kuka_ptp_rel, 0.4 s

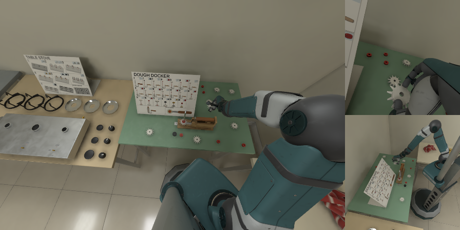R joints -41 27 124 -12 27, 442 368 117, -9 29 -95, 94 33 1, 19, tips 17 23 107, 17 68 108, 6 45 63. Torso joints 691. Base. Head 50 62. Camera -18 222 763, 30 36 -88, 76 -65 0

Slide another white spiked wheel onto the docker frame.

PTP_REL {A1 -8.42, A2 -15.17, A3 11.30, A4 4.01, A5 -0.10}
GRIP(3.5)
